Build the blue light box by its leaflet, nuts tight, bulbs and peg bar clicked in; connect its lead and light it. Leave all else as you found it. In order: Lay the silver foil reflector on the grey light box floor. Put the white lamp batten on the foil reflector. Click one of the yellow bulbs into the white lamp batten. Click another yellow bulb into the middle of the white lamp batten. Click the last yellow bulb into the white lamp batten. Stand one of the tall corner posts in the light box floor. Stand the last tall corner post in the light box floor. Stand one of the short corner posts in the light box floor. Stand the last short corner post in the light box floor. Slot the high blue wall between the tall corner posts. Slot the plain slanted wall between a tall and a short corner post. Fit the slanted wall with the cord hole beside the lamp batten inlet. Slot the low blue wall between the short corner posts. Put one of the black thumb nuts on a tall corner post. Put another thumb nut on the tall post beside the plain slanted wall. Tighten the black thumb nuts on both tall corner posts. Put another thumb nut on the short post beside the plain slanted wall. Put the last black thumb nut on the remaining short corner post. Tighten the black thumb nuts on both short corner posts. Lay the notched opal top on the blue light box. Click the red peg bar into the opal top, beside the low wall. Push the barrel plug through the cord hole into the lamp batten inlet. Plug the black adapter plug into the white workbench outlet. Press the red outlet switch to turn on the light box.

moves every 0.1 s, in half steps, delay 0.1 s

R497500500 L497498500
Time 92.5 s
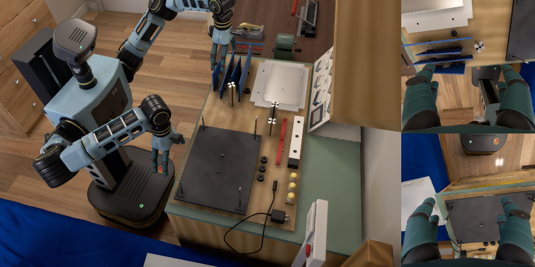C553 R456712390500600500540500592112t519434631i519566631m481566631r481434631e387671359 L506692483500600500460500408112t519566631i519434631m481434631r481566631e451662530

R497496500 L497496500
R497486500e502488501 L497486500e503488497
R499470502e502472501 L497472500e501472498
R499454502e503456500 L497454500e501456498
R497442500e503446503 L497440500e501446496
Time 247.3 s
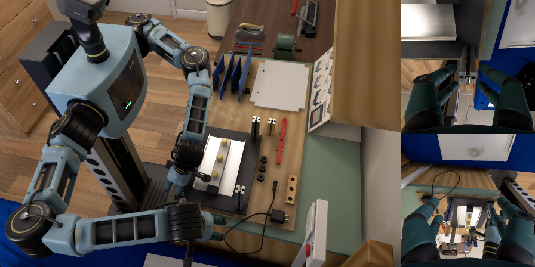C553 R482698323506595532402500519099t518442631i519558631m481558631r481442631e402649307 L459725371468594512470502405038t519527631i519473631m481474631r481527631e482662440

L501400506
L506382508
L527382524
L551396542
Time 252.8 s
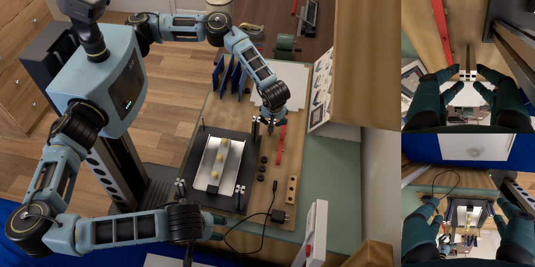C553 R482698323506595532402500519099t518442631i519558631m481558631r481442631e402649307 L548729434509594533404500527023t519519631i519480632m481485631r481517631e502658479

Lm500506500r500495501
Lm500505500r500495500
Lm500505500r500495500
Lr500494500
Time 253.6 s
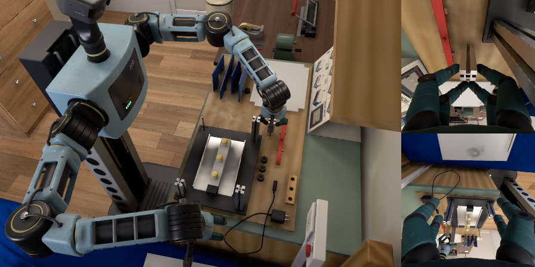C553 R482698323506595532402500519099t518442631i519558631m481558631r481442631e402649307 L548729434509594533404500527023t519519631i519480631m481494631r481507632e502658479

Li500512496
L499498502i500513496m500513494
Lr500488494
Lt500492497i500514495m500513493
Lm500514493r500487493
L497494503t500491497i500515495r500486493
L497468503i500516494m500515492
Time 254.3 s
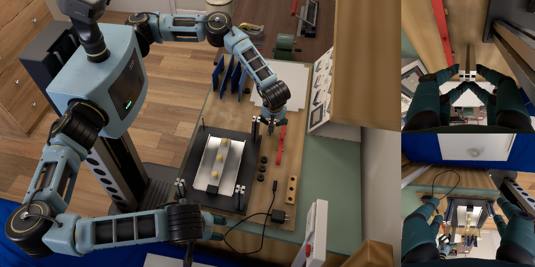C553 R482698323506595532402500519099t518442631i519558631m481558631r481442631e402649307 L548729434509594533404500527020t519517630i519481631m481496631r481507631e502658478

L497436503r500485493
L497402503t500490497i500517494m500516492r500485492
L497380503
L496368502t500488496i500520492m500518490r500482490
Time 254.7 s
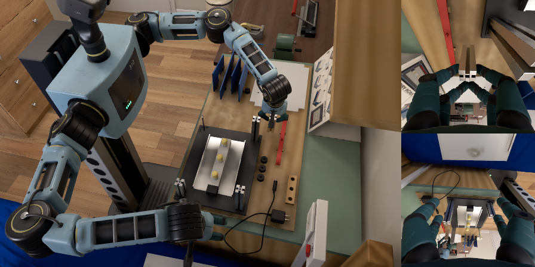C553 R482698323506595532402500519099t518442631i519558631m481558631r481442631e402649307 L548720434510594533404500527020t519517630i519481631m481496631r481507631e502654480

L491364505t500486495i500522491m500521488r500480489
L472370508t500485494i500524489m500523486r500478487
L449382512t500484493i500525488m500524485r500476486
L416408517500502500500e483434546
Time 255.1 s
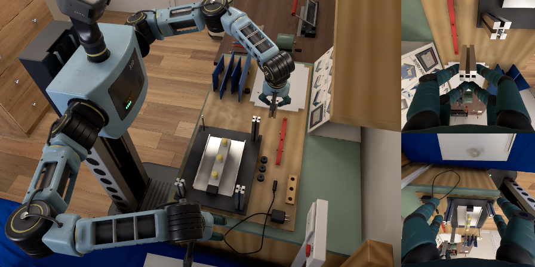C553 R482698323506595532402500519099t518442631i519558631m481558631r481442631e402649307 L547699435510594533404500528019t519517631i519482631m481496631r481507631e501644482

L391436522e480436556
L373466526e474436557
L364486528e474446554
L361496528e476458548
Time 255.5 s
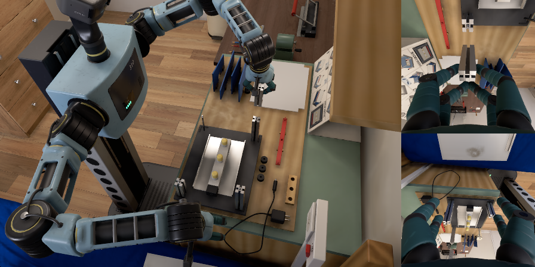C553 R482698323506595532402500519099t518442631i519558631m481558631r481442631e402649307 L531686437511594532404502529019t519517630i519482631m481496631r481506631e498633491

L361500528e480472543
L361500528e484480536
L362502527e486482527
L365506527e488484518
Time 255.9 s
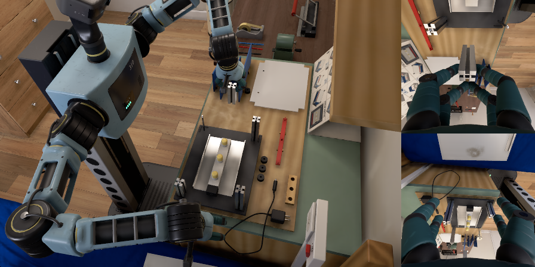C553 R482698323506595532402500519099t518442631i519558631m481558631r481442631e402649307 L509686441512594532404502529019t519517630i519482631m481496631r481506631e494627499

L375518524e491490511
L407540519e500502500
L443560513e509514492
L472562508
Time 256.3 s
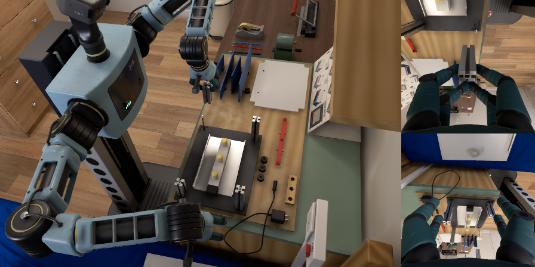C553 R482698323506595532402500519099t518442631i519558631m481558631r481442631e402649307 L489689445512594533404502529019t519517630i519482631m481496631r481506631e492625502

L489552504
L495532503
L496516502
hold
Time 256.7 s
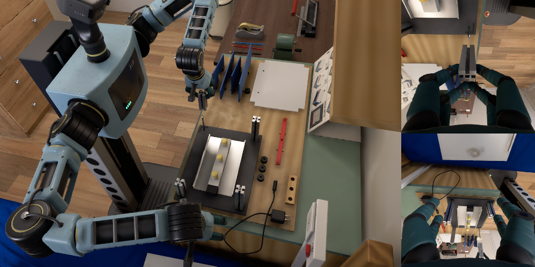C553 R482698323506595532402500519099t518442631i519558631m481558631r481442631e402649307 L486698446510594533404500528019t519517630i519482631m481496631r481506631e494627500

hold
L499500502
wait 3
L493502489498502499500
L489506476498502496500t500485495i500526488
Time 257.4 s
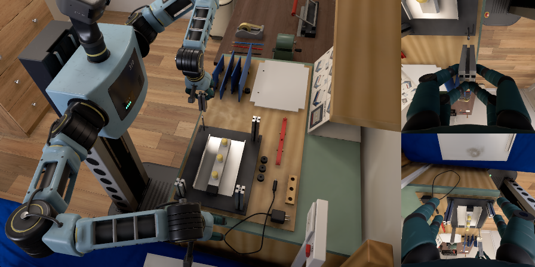C553 R482698323506595532402500519099t518442631i519558631m481558631r481442631e402649307 L485699445510594533404500528019t519517630i519482631m481496631r481506631e494628500

L489514473
L491518480
L495516491
hold
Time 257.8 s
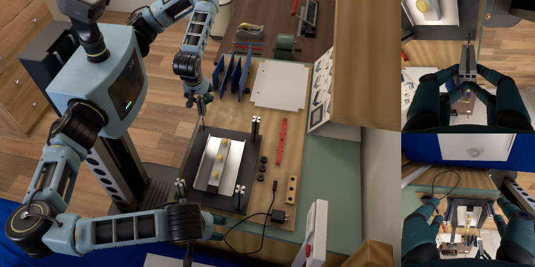C553 R482698323506595532402500519099t518442631i519558631m481558631r481442631e402649307 L484700441512594533404502529019t519517631i519482631m481496631r481506631e495628495

hold
hold
hold
hold
L499502502
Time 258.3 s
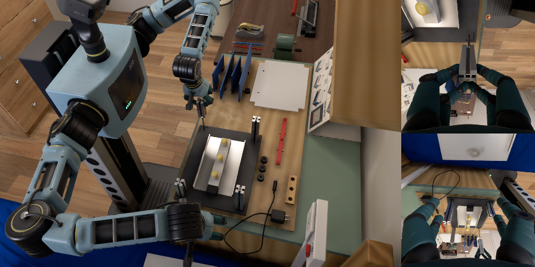C553 R482698323506595532402500519099t518442631i519558631m481558631r481442631e402649307 L484702441512594532404502529019t519517631i519482631m481496631r481506631e495628494

L499506502
L497508500
L496510502
L497498503
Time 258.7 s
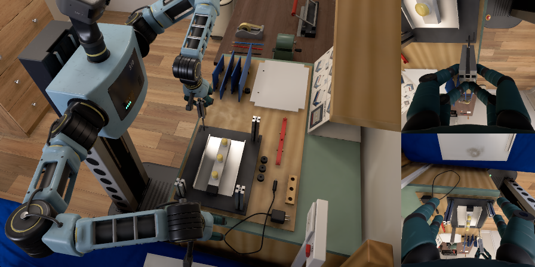C553 R482698323506595532402500519099t518442631i519558631m481558631r481442631e402649307 L484702440512594532404502529019t519517631i519482631m481496631r481506631e495629494

L499498504
hold
hold
hold
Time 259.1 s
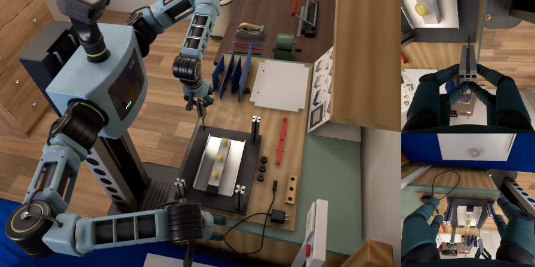C553 R482698323506595532402500519099t518442631i519558631m481558631r481442631e402649307 L484702441512594532404502529019t518517631i519482630m481496631r481506631e495629494

hold
L499498504
L499498507
hold
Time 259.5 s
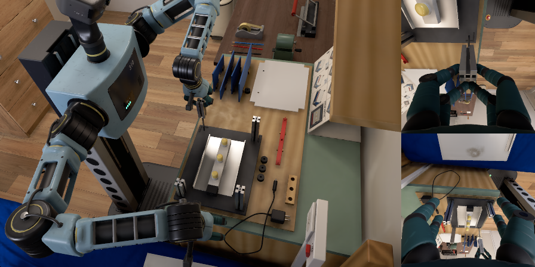C553 R482698323506595532402500519099t518442631i519558631m481558631r481442631e402649307 L484702441512594532404502529019t519517631i519482630m481496631r481506631e495629494

hold
hold
L499498502
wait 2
L497498503498500499500
L497500503
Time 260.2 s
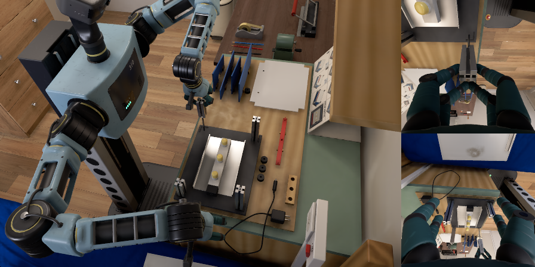C553 R482698323506595532402500519099t518442631i519558631m481558631r481442631e402649307 L484702441512594532404502529019t519517631i519482630m481496631r481506631e495629495

L497504503
L500508503
L500512503
L499498502
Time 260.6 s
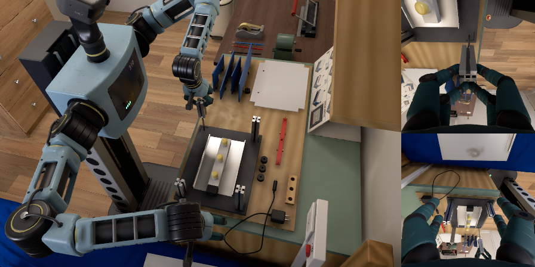C553 R482698323506595532402500519099t518442631i519558631m481558631r481442631e402649307 L484702441512594532404503529019t518517631i519482630m481496631r481506631e495629495

hold
hold
hold
hold
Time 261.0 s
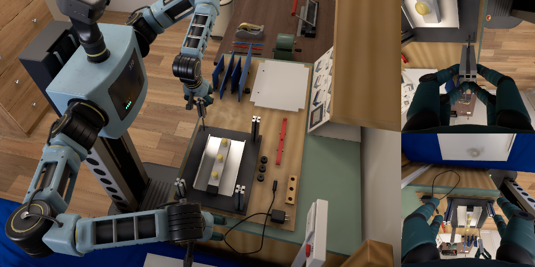C553 R482698323506595532402500519099t518442631i519558631m481558631r481442631e402649307 L484702441512594532404503529019t518517631i519482630m481496631r481506631e495629495

hold
L497498500
L497498497
L498498496
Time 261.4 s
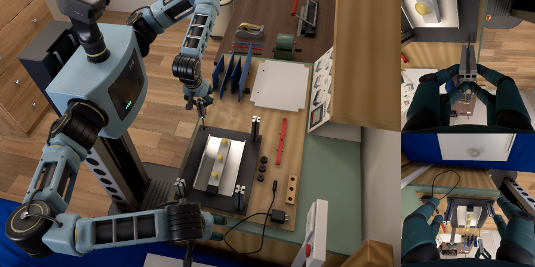C553 R482698323506595532402500519099t518442631i519558631m481558631r481442631e402649307 L484702441512594532404503529019t519517631i519482630m481496631r481506631e495629495

L498498499
hold
L497498503500500500500
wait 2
L499502502
L499506502
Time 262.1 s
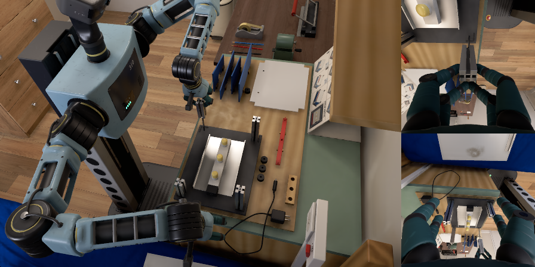C553 R482698323506595532402500519099t518442631i519558631m481558631r481442631e402649307 L484702440512594532404503529019t519517631i519482630m481496631r481506631e495629494

L499510502
L499512502
L500498503
hold
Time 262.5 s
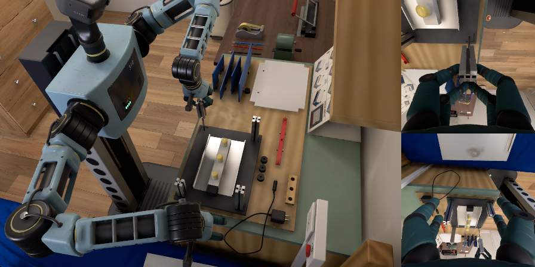C553 R482698323506595532402500519099t518442631i519558631m481558631r481442631e402649307 L483703440512594532404503529019t518517631i519482630m481496631r481506631e496629494

hold
hold
hold
hold
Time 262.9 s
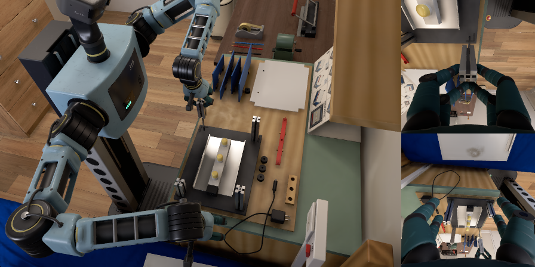C553 R482698323506595532402500519099t518442631i519558631m481558631r481442631e402649307 L484702440512594532404502529019t518517631i519482630m481496631r481506631e496629494

L495498503
L495496506501500498500
L495496506
hold
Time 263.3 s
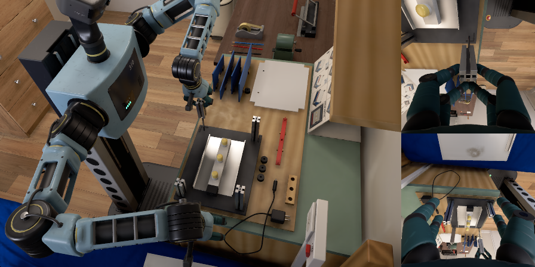C553 R482698323506595532402500519099t518442631i519558631m481558631r481442631e402649307 L483702440512594532404503529019t519517631i519482630m481496631r481506631e496629494

hold
hold
L497500503
L497504503
L497506503
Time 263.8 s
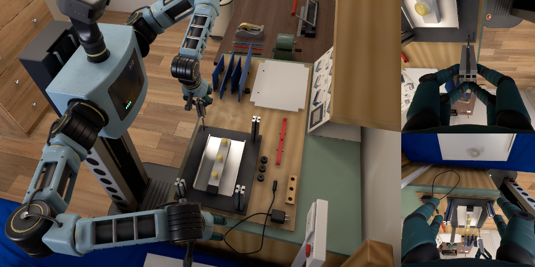C553 R482698323506595532402500519099t518442631i519558631m481558631r481442631e402649307 L483702441513594533404503529019t519517631i519482630m481496631r481506631e495629494

L499508502
L499508502
L499510502
L499508504
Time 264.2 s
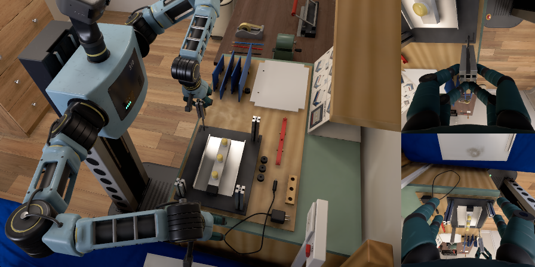C553 R482698323506595532402500519099t518442631i519558631m481558631r481442631e402649307 L483703441513594533404503529019t519517631i519482630m481496631r481506631e496629493

L499506504
hold
hold
hold
hold
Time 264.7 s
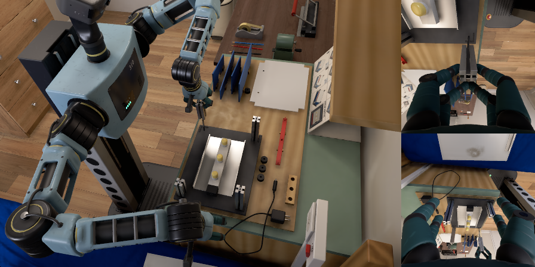C553 R482698323506595532402500519099t518442631i519558631m481558631r481442631e402649307 L483705441513594533404503529019t519517631i519482630m481496631r481506631e496630493

hold
L499516502
L499534502499500502500
L499550502
L499558502
L499560502
